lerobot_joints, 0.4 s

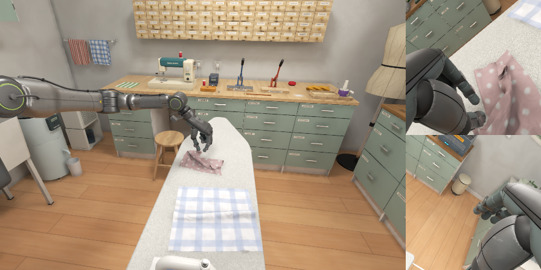R joints 121 7 36 13 -115 27, 709 45 1567, 0 0 -100, 100 0 0, 114, tips 18 -13 147, 25 124 148, 5 125 149, -15 125 145, -33 123 122. L joints 6 69 91 71 -58 -3, 572 653 938, 0 -1 -100, -100 10 0, 3, tips 18 -41 148, 19 -71 149, 8 -52 88, -12 -48 79, -26 -47 71. Torso joints 772. Camera 686 -169 1469, -11 87 -48, 99 14 1
{"right_j1.pos": 120.8, "right_j2.pos": 6.8, "right_j3.pos": 35.7, "right_j4.pos": 13.4, "right_j5.pos": -115.1, "right_j6.pos": 26.9, "right_grip.pos": 100, "right_thumb_x.pos": 17.7, "right_thumb_y.pos": -12.6, "right_thumb_z.pos": 147.0, "right_index_x.pos": 25.1, "right_index_y.pos": 124.1, "right_index_z.pos": 148.4, "right_middle_x.pos": 4.7, "right_middle_y.pos": 124.6, "right_middle_z.pos": 149.1, "right_ring_x.pos": -14.9, "right_ring_y.pos": 125.1, "right_ring_z.pos": 144.7, "right_little_x.pos": -33.4, "right_little_y.pos": 122.9, "right_little_z.pos": 122.4, "left_j1.pos": 5.5, "left_j2.pos": 68.7, "left_j3.pos": 91.0, "left_j4.pos": 71.1, "left_j5.pos": -58.5, "left_j6.pos": -3.4, "left_grip.pos": 3, "left_thumb_x.pos": 17.8, "left_thumb_y.pos": -40.6, "left_thumb_z.pos": 147.9, "left_index_x.pos": 19.0, "left_index_y.pos": -70.6, "left_index_z.pos": 149.0, "left_middle_x.pos": 7.8, "left_middle_y.pos": -52.0, "left_middle_z.pos": 88.1, "left_ring_x.pos": -11.8, "left_ring_y.pos": -47.8, "left_ring_z.pos": 78.9, "left_little_x.pos": -25.6, "left_little_y.pos": -46.6, "left_little_z.pos": 71.4, "t1.pos": 771.6}

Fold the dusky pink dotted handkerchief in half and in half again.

{"right_j1.pos": 120.8, "right_j2.pos": 6.8, "right_j3.pos": 35.7, "right_j4.pos": 13.4, "right_j5.pos": -115.2, "right_j6.pos": 26.9, "right_grip.pos": 100, "right_thumb_x.pos": 17.7, "right_thumb_y.pos": -12.6, "right_thumb_z.pos": 147.0, "right_index_x.pos": 25.1, "right_index_y.pos": 124.1, "right_index_z.pos": 148.4, "right_middle_x.pos": 4.7, "right_middle_y.pos": 124.6, "right_middle_z.pos": 149.1, "right_ring_x.pos": -14.9, "right_ring_y.pos": 125.1, "right_ring_z.pos": 144.7, "right_little_x.pos": -33.4, "right_little_y.pos": 122.9, "right_little_z.pos": 122.4, "left_j1.pos": 12.5, "left_j2.pos": 65.5, "left_j3.pos": 80.5, "left_j4.pos": 85.0, "left_j5.pos": -66.4, "left_j6.pos": -34.8, "left_grip.pos": 3, "left_thumb_x.pos": 17.9, "left_thumb_y.pos": -40.5, "left_thumb_z.pos": 147.9, "left_index_x.pos": 19.1, "left_index_y.pos": -71.2, "left_index_z.pos": 149.8, "left_middle_x.pos": 7.7, "left_middle_y.pos": -51.9, "left_middle_z.pos": 88.2, "left_ring_x.pos": -11.6, "left_ring_y.pos": -47.9, "left_ring_z.pos": 79.4, "left_little_x.pos": -25.0, "left_little_y.pos": -46.7, "left_little_z.pos": 71.7, "t1.pos": 771.6}
